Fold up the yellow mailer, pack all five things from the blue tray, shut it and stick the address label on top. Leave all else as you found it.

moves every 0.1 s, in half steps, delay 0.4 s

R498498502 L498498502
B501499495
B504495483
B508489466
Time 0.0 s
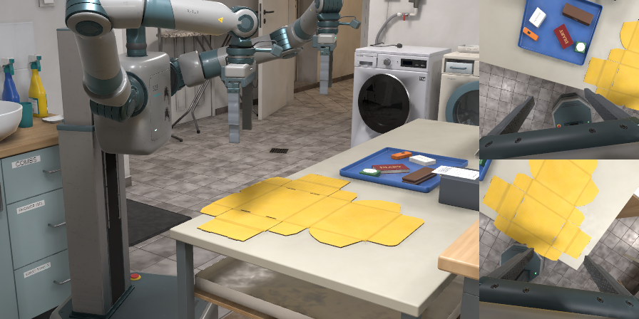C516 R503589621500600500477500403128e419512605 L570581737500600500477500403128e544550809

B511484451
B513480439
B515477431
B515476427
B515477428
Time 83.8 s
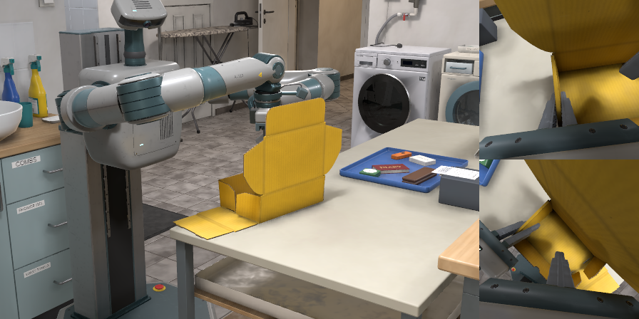C516 R522617638504600507478508403000e449558584 L544636657537582457423501436010e570578754

R542494530506552498500
R542496532506552498500 L498498500498500500496
R542500532504550498500 L498498500498500500509
R544506536504538500500
R546512538502526500500
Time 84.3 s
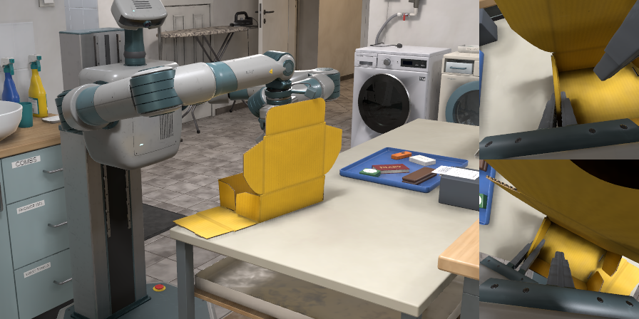C516 R531616644507599508445511417000e456555589 L544636658537582457423501436010e570578754

R548518543
R548524541
R534526530
R518526518
R504526506e508512504
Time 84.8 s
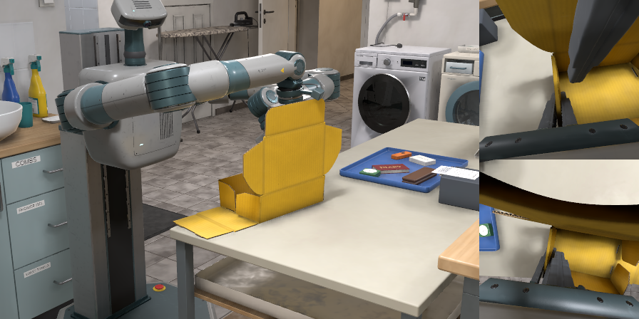C516 R540617651510599508425513436000e463554596 L544636658537582456423500436010e570579754

R500526502
R498530500 L494494498500502500497
R500536500 L494496498500502500507
R500538502
hold
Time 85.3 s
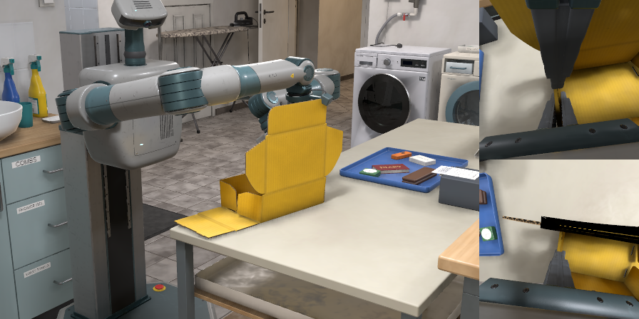C516 R545621655510599508424513437000e469557601 L544637658537582457424500436011e570579755

hold
hold
hold
hold
R500526502 L494496498500500500490
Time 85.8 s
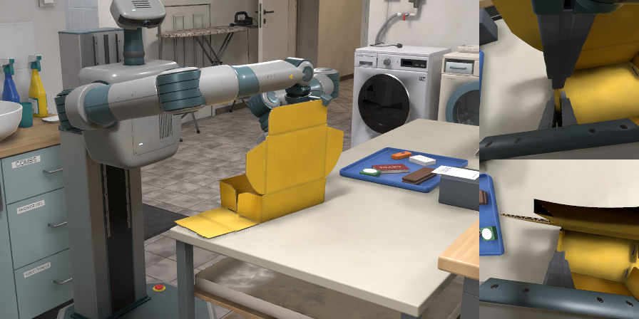C516 R545621655511599509424514437000e469557601 L544636658537582456423500436011e570579755

R500520502
R500518502 L494496496500500500497
hold
R500524502 L494496496500502498497
R500530502
R500538502
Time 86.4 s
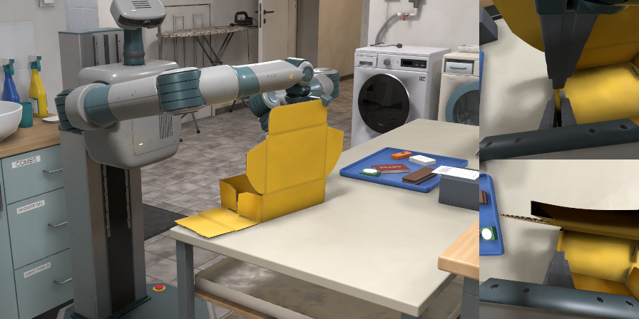C516 R545621655510599509424514437000e469557601 L544636658536582456423500436009e570579756

R500542502 L494496496500502500500
R500544502
hold
hold
hold
hold
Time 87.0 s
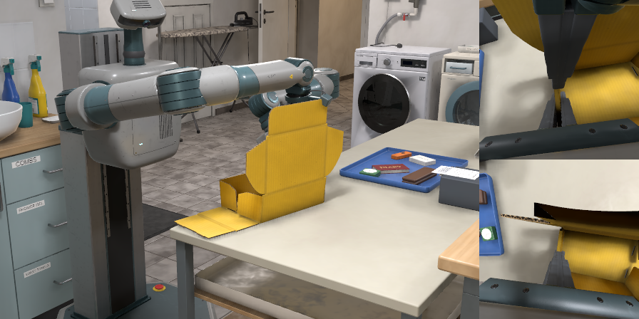C516 R545621655511599509424514437000e469557601 L544636658537582456423500436009e570579755

hold
hold
hold
hold
hold
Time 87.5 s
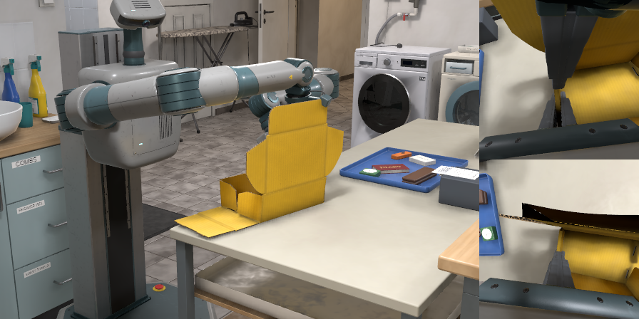C516 R545621655511599509424514437000e469557600 L544636658536582456423500436009e570579755

L500500500500500500500
hold
hold
hold
L500500500500500500500
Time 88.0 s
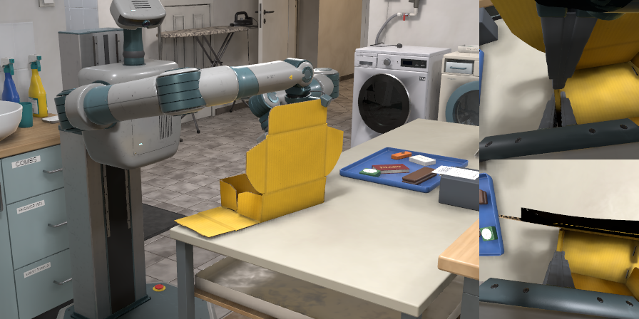C516 R545621655511599509424514437000e469558600 L544636658536582456423500436009e570579756

hold
hold
hold
hold
R494502498498498502540 L500500500502500498510
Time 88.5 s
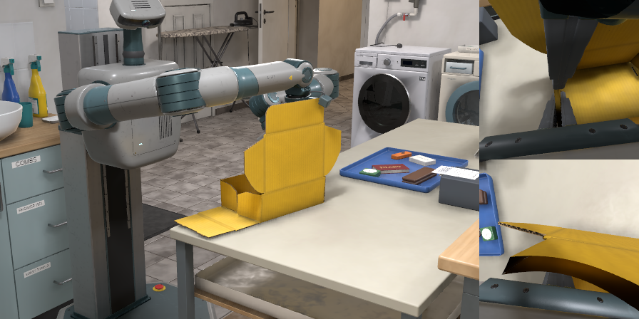C516 R545622655511599509424514437000e469558600 L544636658536582456423499436010e570579756

R488472492498492502540
R468460478494468500540
R446458463492440498514
R425470449488420498500
R417486441488410500500e443502445 L496498500500500500492
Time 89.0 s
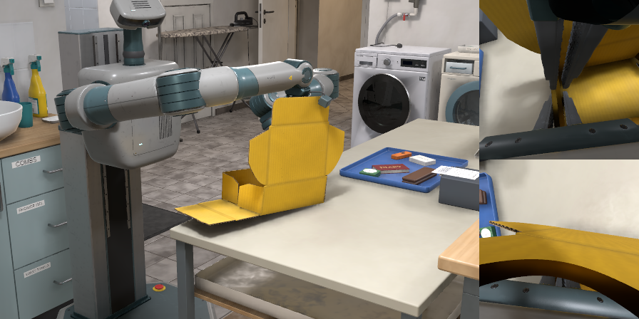C516 R545622655510599509424513436026e469558600 L545637659536582456424499436022e570579756

R417496437488408500500
R415498435488408500500
R409500431488408502500
R403502425490406502500
R397504419490406504500
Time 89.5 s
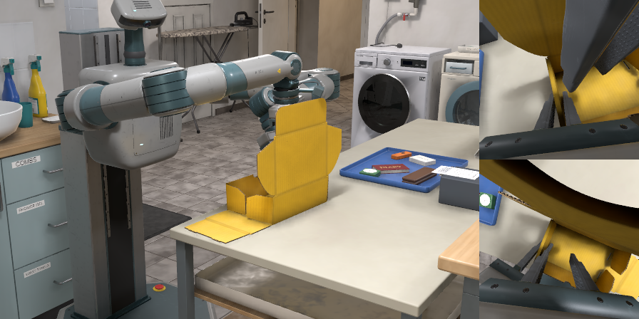C516 R534616647508599507458509410054e462556594 L545636658536582456423499436019e570579756

R395506415492406506500e409520441
R393508413490406506500
R397510415492412506500
R425518439494436504500
R456530466496464504500
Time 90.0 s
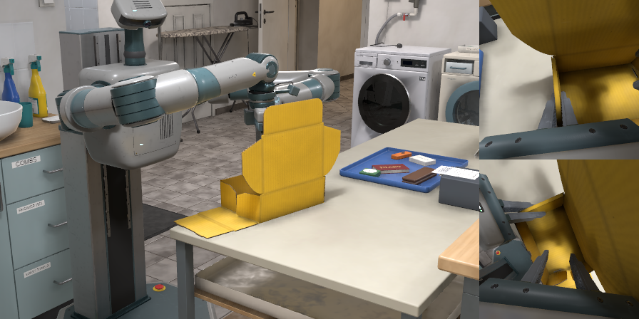C516 R516617633505600503521502402054e447559582 L545637658536582456423499436011e570579756

R484536490
R498538502
R510528510
R516516516 L498498502
R518516518
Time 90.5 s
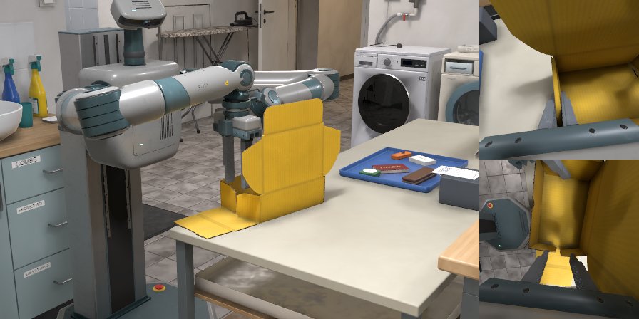C516 R500620620501600500563499422054e430563573 L545637658536582456423499436011e570579756

hold
hold
R500514502
hold
hold
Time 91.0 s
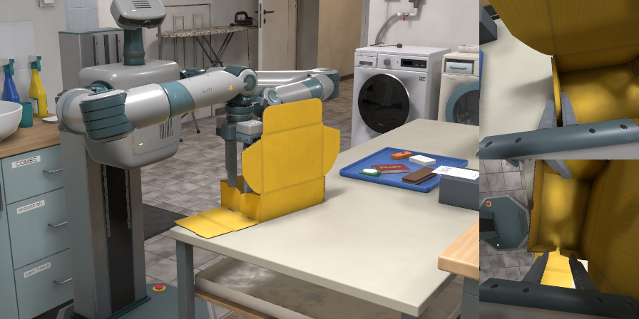C516 R502623621501600500564499423052e432565573 L545636658536582456423499436011e570579756

hold
hold
L500498502500500498500
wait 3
L500500502502500500489
hold
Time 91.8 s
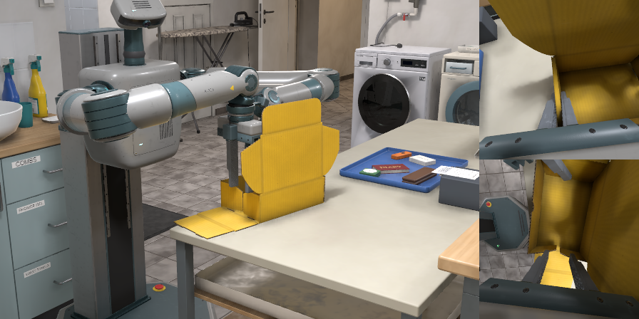C516 R503623622501600500564499423052e433565574 L545637658536582456423499436012e570579756

hold
hold
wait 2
L498500498
L496500494
L494502490500500498500
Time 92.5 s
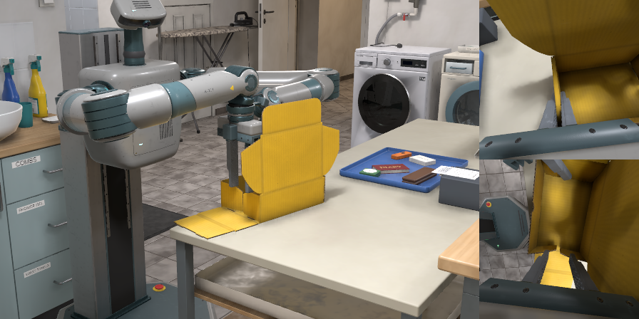C516 R503623622501600500564499423052e433565574 L545636658536582456423500436009e570579756

L494506488
L496508488
L496508488
hold
hold
hold
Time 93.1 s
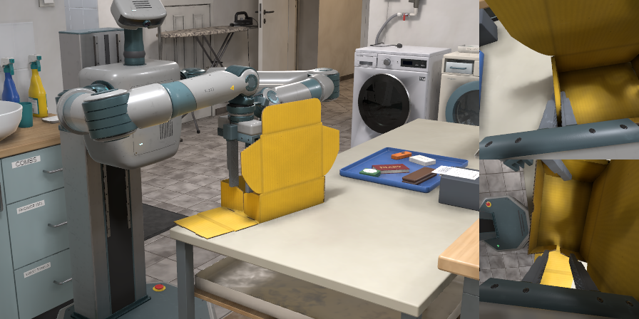C516 R503623622501600500564499423052e433565574 L545636658537582456423501436009e570579755

R514488512502516500460
R530468526504536500460
R554458545506560498467e554464533
R567460561506576496500
R575472569506586496500
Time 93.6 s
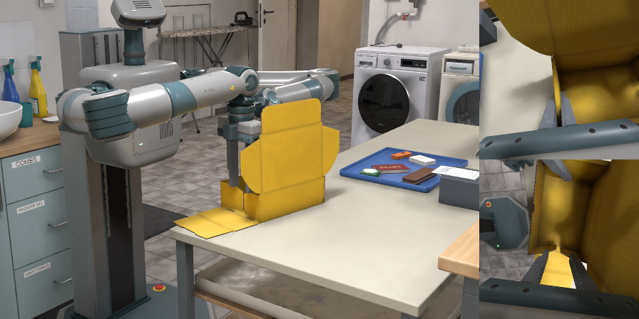C516 R503623622501600499564499423049e433565574 L545636657537582456423500437009e570579755

R579480569506590496500
R579486565508590496500
R577490561510590496500
R573494555510592498500e556486545
R569498551512592498500e552488543
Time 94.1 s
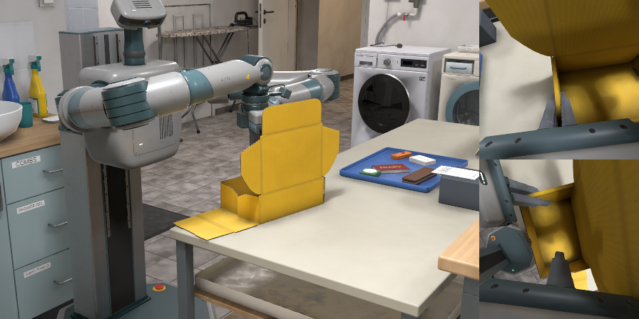C516 R514617631503600502525502403000e443560579 L544636656537582456423500436009e570579754

R568500547512592498500e550490543
R568502545512590498500e546492540
R566506545510580498500
R564510545508566498500
R560516545506544498500
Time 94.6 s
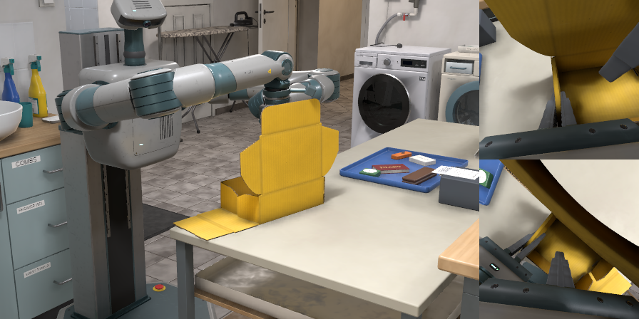C516 R530616643506600506463508407000e455556589 L544637656537582456423500436009e570579754

R552520541
R536524530
R520526518
R506528506
R500526502
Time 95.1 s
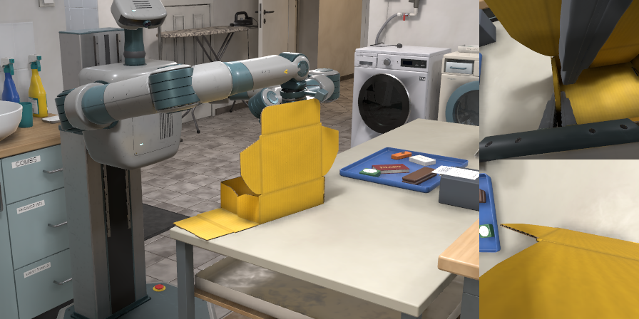C516 R543618651510599508425513435000e465555597 L544637656537582456423500436009e570579754

R498528500
R498536500
hold
R498536500
hold
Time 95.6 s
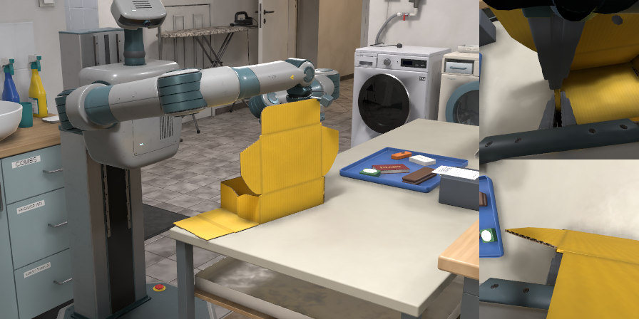C516 R546621654511599508424514437000e469558601 L544637656537582456423500436009e570579754

hold
R496540500 L496510502
R496544502 L496514500
R494546504 L496516500
R492550504 L494518500
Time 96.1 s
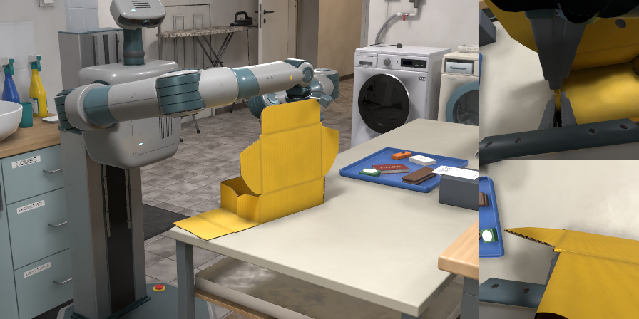C516 R546621654512599509424515437000e469558600 L544637656537582456423500436009e570579754

hold
L494520500
hold
hold
hold
